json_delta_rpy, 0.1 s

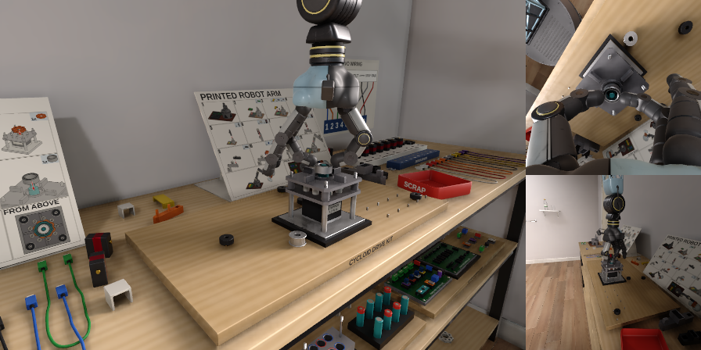R 494 314 140, 0 0 -100, 71 70 0, 23, tips 0 -27 158, 30 97 176, 0 20 160, -30 95 176. Camera 73 726 293, 80 -53 -29, -55 -83 -1

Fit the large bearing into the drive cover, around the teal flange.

{"arm": {"position": {"x": -0.3, "y": 0.1, "z": -1.5}, "grip": 0.06}}
